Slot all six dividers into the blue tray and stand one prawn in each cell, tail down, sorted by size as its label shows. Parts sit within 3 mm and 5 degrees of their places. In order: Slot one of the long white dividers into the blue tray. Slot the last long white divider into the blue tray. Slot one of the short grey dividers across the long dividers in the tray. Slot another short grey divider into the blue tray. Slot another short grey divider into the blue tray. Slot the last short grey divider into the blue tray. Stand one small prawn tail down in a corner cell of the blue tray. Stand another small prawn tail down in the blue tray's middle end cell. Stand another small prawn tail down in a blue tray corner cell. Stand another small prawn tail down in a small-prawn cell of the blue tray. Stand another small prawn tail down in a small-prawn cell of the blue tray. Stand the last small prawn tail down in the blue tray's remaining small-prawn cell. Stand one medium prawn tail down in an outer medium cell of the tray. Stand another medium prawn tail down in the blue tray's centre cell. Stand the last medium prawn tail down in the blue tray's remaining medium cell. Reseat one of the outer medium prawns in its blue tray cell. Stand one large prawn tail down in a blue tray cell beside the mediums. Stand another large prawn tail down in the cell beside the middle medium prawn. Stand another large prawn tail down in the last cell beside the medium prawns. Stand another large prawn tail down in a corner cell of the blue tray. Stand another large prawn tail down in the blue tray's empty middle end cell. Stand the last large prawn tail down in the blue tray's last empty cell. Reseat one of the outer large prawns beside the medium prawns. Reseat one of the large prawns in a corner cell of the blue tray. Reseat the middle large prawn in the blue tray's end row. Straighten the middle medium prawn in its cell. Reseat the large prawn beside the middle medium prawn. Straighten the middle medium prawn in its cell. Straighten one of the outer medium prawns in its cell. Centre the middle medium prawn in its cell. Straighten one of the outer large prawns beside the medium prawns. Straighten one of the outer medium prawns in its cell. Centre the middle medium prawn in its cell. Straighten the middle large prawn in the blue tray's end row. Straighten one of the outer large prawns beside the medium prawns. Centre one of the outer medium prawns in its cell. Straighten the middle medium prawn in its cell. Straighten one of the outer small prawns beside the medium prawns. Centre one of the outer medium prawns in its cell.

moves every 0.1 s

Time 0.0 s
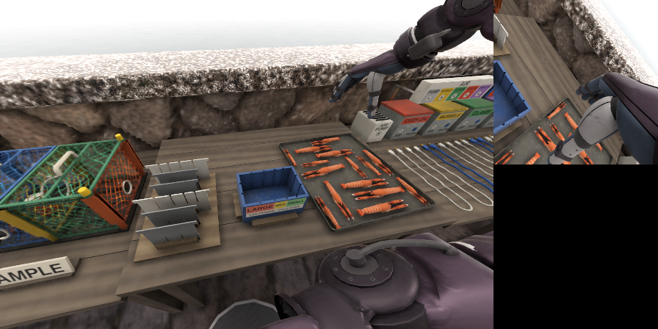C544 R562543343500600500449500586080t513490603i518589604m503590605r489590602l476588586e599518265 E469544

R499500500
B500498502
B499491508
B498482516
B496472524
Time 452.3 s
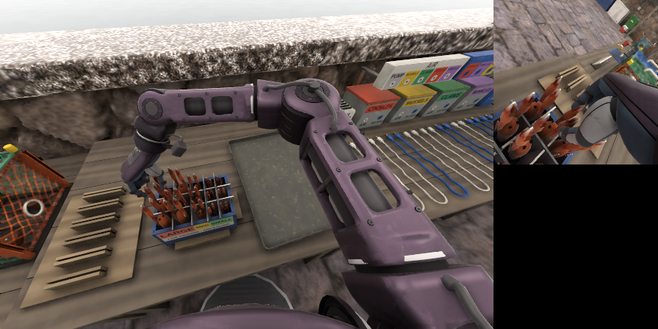C550 R444586302504600494417500445017t513519604i513559605m505538554r491535548l482535544e526540311 E499550

R498500500t500502500i500498500
Rt500499500i500501500
Rt500497500i501503500
Rt500495500i500505500
Rt500495500i500506500m500499504r500500502l500500502
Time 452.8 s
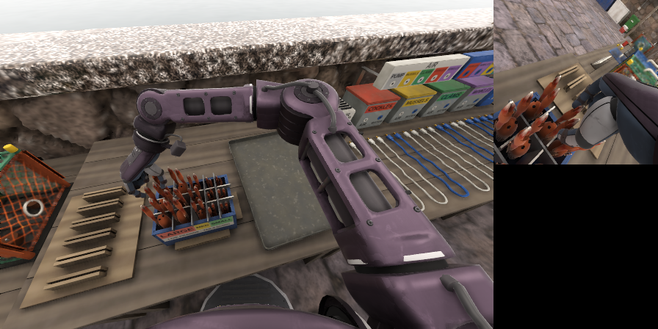C550 R443586302504600494417500445023t513515605i513564605m505538555r491535548l482535544e525540311 E499550

Ri500504500m500499506r500500503l500498504
Rm500499506r500499503l500499503
R500498499r500500502
R500492499m500500502r500500502l501500501
R500483499
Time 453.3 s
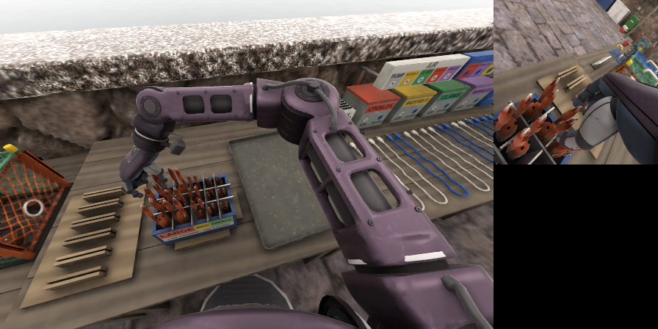C550 R443584302504600494417500445027t513512605i513567605m505536562r492535553l482534547e525539311 E499550

R499473501r500500502l500500501
R498467502l500500501e496482496
R496470503r500500502l500500501e494484495
R495477504l500500501e492489496
R496488503r500499501e495495497
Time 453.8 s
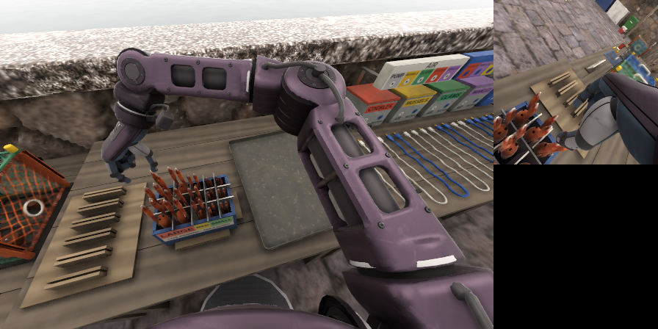C550 R442571304504600494417500445027t513512605i513567605m505536562r492535555l482533549e523533309 E499550

hold
hold
hold
R506500500500504500500t500502500i500498500l501499501
R513501500501509500500t500504500i500496500
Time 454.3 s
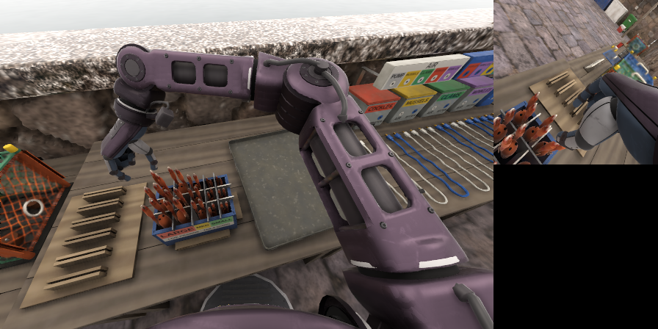C550 R443571304503600494415500448025t513513605i513566605m505536562r492534555l482533550e524532309 E499550

R527503502502518501500t500508499i500492499m500500498r500500498l501500498
R537506502503526501500t500503500i500497500m500500501r500501500l501500500
R544509502504530501500t499499500i499501500m500500501r500500501l500500501e558470492
R542510501504529501500e550466485
R533509500502523501500i500502500e536472485
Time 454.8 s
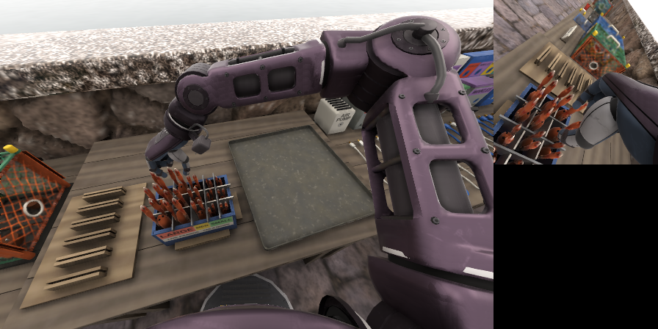C550 R461575306500600500401500489021t513516604i512563605m505536562r492534556l482533550e547521306 E499550

R520508499501515500500t500499500
R509505500
hold
hold
R499500499500500500500
hold
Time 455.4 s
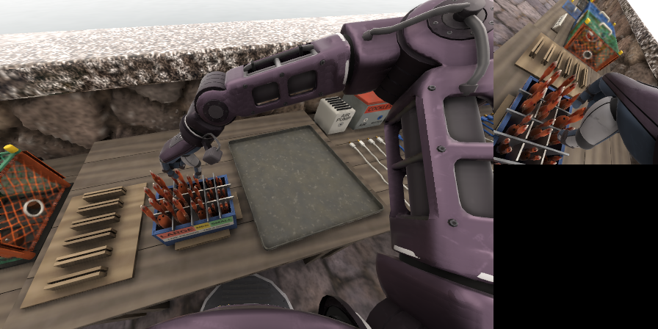C550 R465577306500600500400500498022t513515604i513564605m505536562r492534556l482533550e553517304 E499550

hold
R499507500500501500500
R499514500500503500500
R499523499500504499500
R498526499500504500500
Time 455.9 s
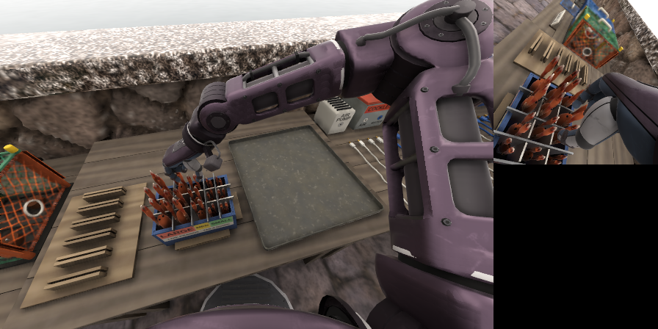C550 R465582306500600500400500501022t513515604i513564605m505536562r492534556l482533550e552517304 E499550

R498527499500503500500e489501502
R499524499e490501502
R500520499e493504503
R500516499e497509504
R500509499e499507503
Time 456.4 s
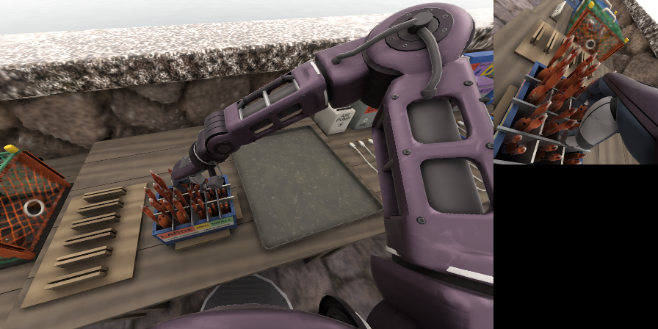C550 R465593306500600500400500504022t513515604i513564605m505536562r492534556l482533550e548519306 E499550

R499504499
hold
R499500499t500505500i500495500
hold
Rt500505500i500495500
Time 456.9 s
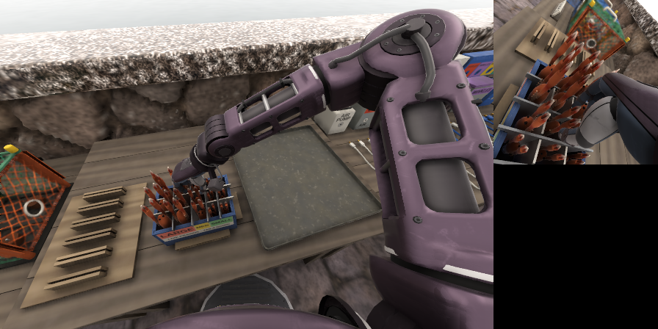C550 R465594306500600500400500504017t513518604i513560605m505536562r492534556l482533550e548520306 E499550

Rt500504500i500495500
Rt500504500i500495500
Rt500502499i500498499
Rt500504499i500496499m500500498r500500498l500500498
Rt500506499i500495499m500500497
Rt500505499r500500497
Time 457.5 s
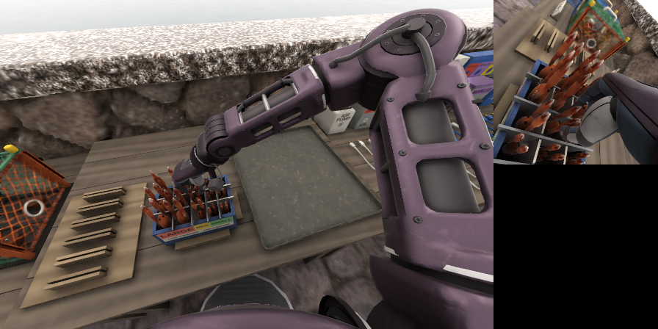C550 R465594306500600500400500504014t513521604i512558605m505536561r492534554l482533549e548520306 E499550

Ri501495499m500500498l501500498
Ri501496499m500500498r500500498
Rt500502500r500501498l500501498
R500497500
R501491500500501500500
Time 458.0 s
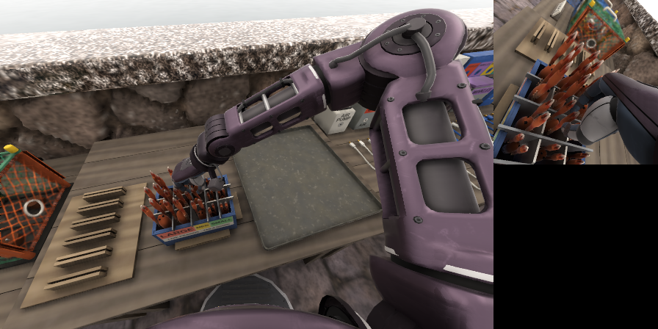C550 R465594306500600500400500504007t513525604i513552604m505536558r492534551l482534546e548520306 E499550

R502479500500505500500i500499500
R501466499500512500500t500501500i500499500
R500455499500518500500t500502501i500500501m500500505r500499505l500499504e501459475
R499451498500522500500i500499501e499455470
R498455498500521500500t500503501i500498501r500500503
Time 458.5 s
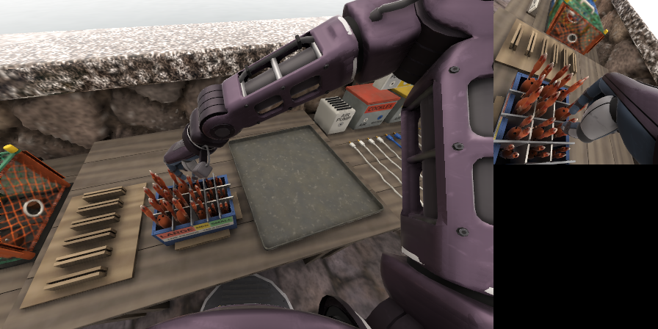C550 R466577306500600500403500525004t513527604i513552605m505536562r492533555l482533549e550506297 E499550

R498465498500516500500t500505500i500496500
R499478500500510500500t500505500i500495500
Rt499506500i500495500
Rt500505500i501495500
Ri501495500
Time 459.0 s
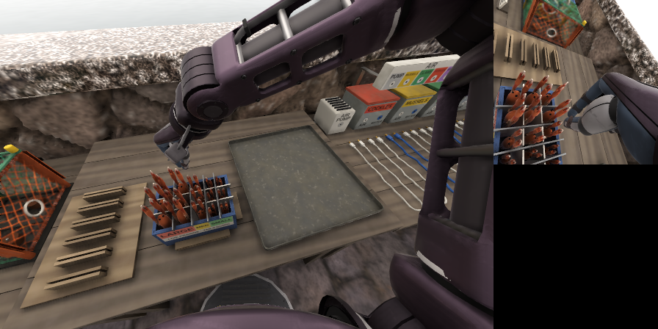C550 R466567306500600500409500541000t512534605i514546606m505536563r492534555l482533550e550499291 E499550

R499500499t501506498i501494498m500500499r500500499l501500499
R499500499500499500500t500505498m500500498
R497501498501496500500t500497500i499504500m500500499
R495504497502492500500t500485500i498518501r500500501l500500501
R491508494502484500500t500480499i498521500m500500501
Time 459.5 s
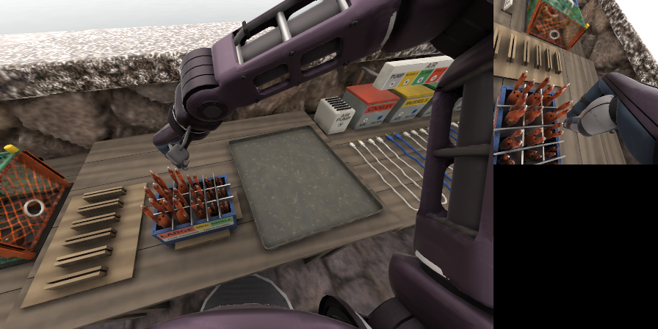C550 R465568305500600501407499536000t512530605i513548607m505536561r492534555l482533549e550500293 E499550

R487511492503478499500t500483500i499519499
R485513491504473499500
R484514490505471500500t500496500
R485513490504472500500e490530520
R487511491504476500500
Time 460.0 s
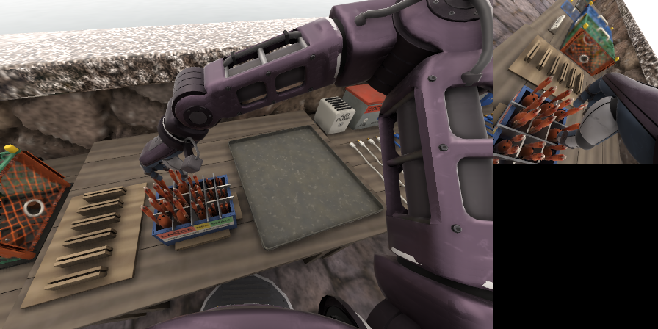C550 R459574301499600507400499493026t512513605i512566606m505536562r492534556l482533550e547514303 E499550

R490508493503482500500
R494505495502489500500
R497502497501495500500
R499501498
hold
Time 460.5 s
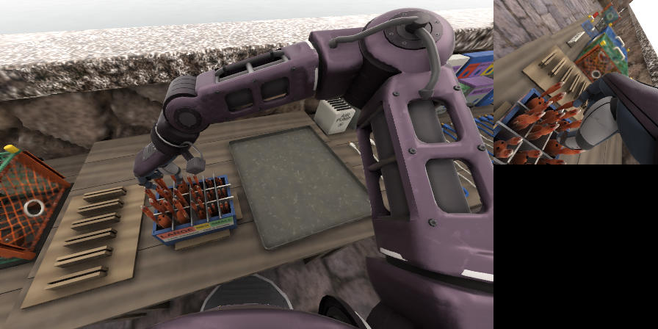C550 R456576300497599510403500475026t512512605i512566606m505536562r492534556l482533550e544520306 E499550

hold
R500505499
R500511499
R499517499
R499519500
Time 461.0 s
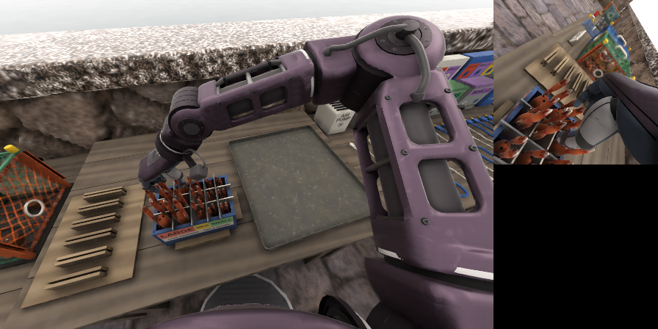C550 R456581300497599510403500475026t512512605i512566606m505536562r492534556l482533550e544521307 E499550

R499518500
R500515499
R500509499
hold
hold
R499500499t500507500i500495500
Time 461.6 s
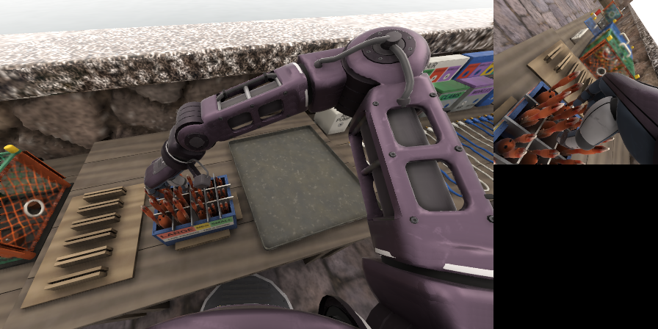C550 R456586300497599510403500475026t512512605i512566606m505536562r492534556l482533550e543524308 E499550

hold
Rt500506500i500494500
Rt500505500i500494500
Rt500501500i500498500
Rt501506499i501494499m500500499r500500499l500500499
Rt501508498i502492498m500500497r500500497l500500498
